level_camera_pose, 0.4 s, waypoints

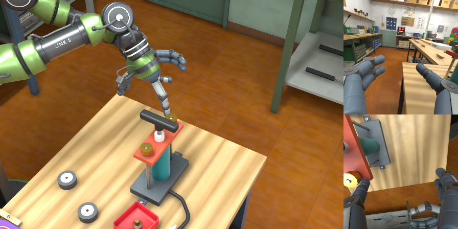R -69 817 857, 0 100 0, -81 0 59, 126, tips 0 -71 147, 12 74 146, -12 74 147. L 8 853 1014, 85 0 -52, -52 -1 -85, 60, tips 0 39 146, 12 -38 146, -12 -38 147. Base. Camera 1003, 0 71 70, 100 0 0
R483704464500600500419500559126t500500500i500500500m500500500 L502713504585500448448499415060t500500500i500500500m500500500 B500500500

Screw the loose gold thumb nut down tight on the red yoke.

R487704463500600500419500558126t500488495 L502713503585500448448499415060
